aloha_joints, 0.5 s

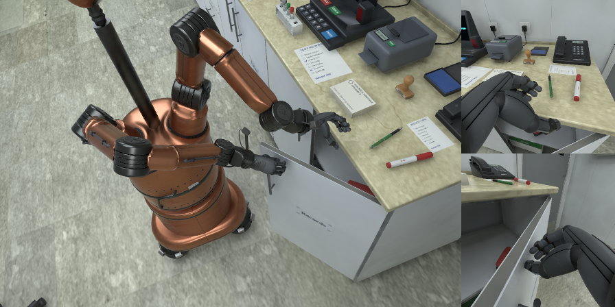R joints -26 75 32 103 15 -35 -7, 314 371 828, -24 68 -70, 90 42 11, 12, tips 12 27 105, 18 51 105, 3 52 106, -10 52 102. L joints -38 22 -69 113 102 -41 -5, 426 515 1021, 58 42 -70, 58 -81 0, 56, tips 13 -5 105, 18 -73 106, 3 -73 106, -11 -74 102. Torso joints 25. Camera 921 137 1832, -58 7 -81, 33 93 -15
[-0.670, 0.383, -1.213, 1.967, 1.774, -0.724, -0.095, 0.70, 0.013, -0.005, 0.105, 0.018, -0.073, 0.106, 0.003, -0.073, 0.106, -0.011, -0.074, 0.102, -0.459, 1.304, 0.567, 1.798, 0.270, -0.615, -0.123, 0.14, 0.012, 0.027, 0.105, 0.018, 0.051, 0.105, 0.003, 0.052, 0.106, -0.010, 0.052, 0.102, 0.025]

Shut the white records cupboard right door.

[-0.670, 0.384, -1.213, 1.967, 1.773, -0.723, -0.093, 0.70, 0.013, -0.005, 0.105, 0.018, -0.073, 0.106, 0.003, -0.073, 0.106, -0.011, -0.075, 0.102, -0.684, 1.568, 0.562, 1.350, 0.277, -0.507, -0.143, 0.15, 0.013, 0.027, 0.105, 0.018, 0.051, 0.105, 0.003, 0.052, 0.106, -0.011, 0.052, 0.102, 0.025]
